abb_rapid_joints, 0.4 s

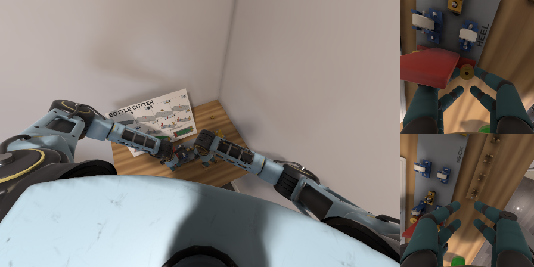R joints 31 9 -79 91 32 -89 -159, 307 41 131, 0 0 -100, -57 -82 0, 22, tips 19 -19 131, 19 19 131, -19 19 131, -19 -19 131. L joints 55 47 -121 105 -140 50 -44, 265 208 44, -1 1 -100, -63 -78 0, 21, tips 19 18 131, 19 -19 131, -19 -14 129, -19 13 129. Torso joints 943. Base. Camera 114 15 803, 44 10 -90, 22 -98 0
T_ROB_R: MoveAbsJ [31.5,9.1,-78.9,91.1,32.3,-88.9,-158.9], vmax, fine, tool0;
T_ROB_R: g_MoveTo 22.4;
T_ROB_R: Set_thumb [18.6,-19.4,131.4];
T_ROB_R: Set_index [18.6,19.2,130.8];
T_ROB_R: Set_middle [-18.6,19.4,131.4];
T_ROB_R: Set_ring [-18.6,-19.3,130.6];
T_ROB_L: MoveAbsJ [54.6,46.6,-120.9,104.7,-139.9,49.9,-43.7], vmax, fine, tool0;
T_ROB_L: g_MoveTo 21.2;
T_ROB_L: Set_thumb [19.0,18.0,131.1];
T_ROB_L: Set_index [18.6,-19.3,131.3];
T_ROB_L: Set_middle [-18.6,-13.8,129.2];
T_ROB_L: Set_ring [-18.6,12.8,129.4];
Set_torso [943.4];
Set_base [0.0,0.0,0.0];

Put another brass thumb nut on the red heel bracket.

T_ROB_R: Set_index [18.6,19.1,130.8];
T_ROB_R: Set_middle [-18.6,19.3,131.4];
T_ROB_R: Set_ring [-18.6,-19.4,130.5];
T_ROB_L: MoveAbsJ [53.7,45.8,-120.9,103.1,-140.1,49.0,-43.8], vmax, fine, tool0;
T_ROB_L: g_MoveTo 6.0;
T_ROB_L: Set_thumb [18.4,14.6,130.2];
T_ROB_L: Set_index [18.6,-12.6,129.1];
T_ROB_L: Set_middle [-18.6,-15.1,129.7];
T_ROB_L: Set_ring [-18.6,13.8,129.3];
Set_base [-0.1,0.0,0.0];
